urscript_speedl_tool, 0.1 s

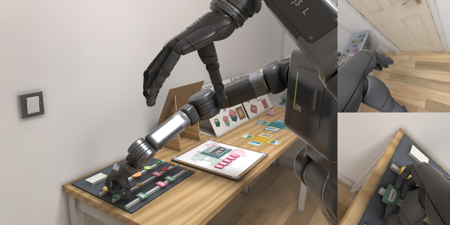R -178 594 1010, 1 100 0, -80 1 60, 20, tips 17 22 107, 17 70 108, 6 44 69, -10 40 61, -21 40 55. L 31 114 515, 0 100 0, 100 0 5, 96, tips 15 12 123, 21 -106 124, 4 -106 125, -13 -107 122, -28 -104 102. Base. Camera 609, 0 27 96, 100 0 0

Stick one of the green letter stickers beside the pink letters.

speedl(in_tool([-0.001, 0.002, -0.005, 0.00, 0.00, 0.00]), a=5) # right
rq_move(241) # right
set_thumb([0.000, 0.000, 0.000]) # right
set_index([0.000, 0.000, 0.000]) # right
set_middle([0.000, 0.000, 0.000]) # right
set_ring([0.000, 0.000, 0.000]) # right
set_little([-0.005, -0.002, -0.014]) # right
speedl(in_tool([0.000, 0.000, 0.000, 0.00, 0.00, 0.00]), a=5) # left
rq_move(0) # left
set_thumb([0.000, 0.000, 0.000]) # left
set_index([0.000, 0.000, 0.000]) # left
set_middle([0.000, 0.000, 0.000]) # left
set_ring([0.000, 0.000, 0.000]) # left
set_little([0.000, 0.000, 0.000]) # left
set_base([0.000, 0.000, 0.00])
